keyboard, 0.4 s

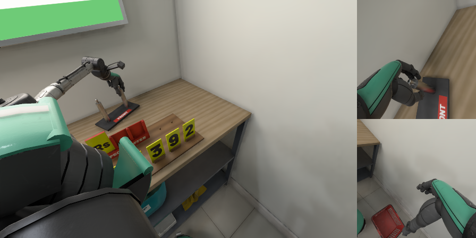R 338 91 -174, 0 100 -1, 61 0 79, 96, tips 15 -12 123, 21 106 124, 4 106 125, -13 107 122, -28 104 102. L -360 358 681, 0 100 1, 9 0 -100, 28, tips 15 -26 124, 24 -69 125, 6 -68 125, -10 -42 58, -22 -40 53. Base. Head 48 36. Camera 478, -6 65 75, 100 10 0

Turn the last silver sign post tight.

L> d1 f1 q40 z2 ring 0 2 3 little -1 0 1
